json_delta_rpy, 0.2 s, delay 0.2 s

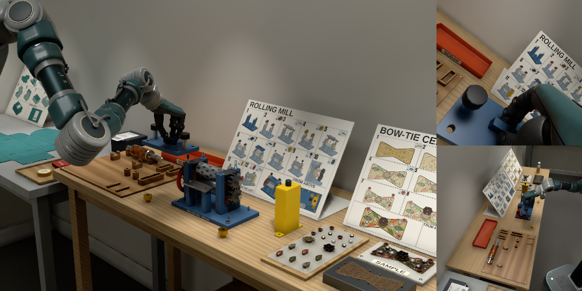R 309 -454 193, 6 -5 -100, 78 -62 8, 7, tips 15 36 124, 24 58 125, 6 58 126, -10 43 56, -22 42 50. Base. Camera -1206 -813 648, 95 13 -29, 14 -99 0

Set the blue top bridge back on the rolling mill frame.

{"arm": {"position": {"x": -5.1, "y": -16.9, "z": 0.0}, "grip": 0.00}}
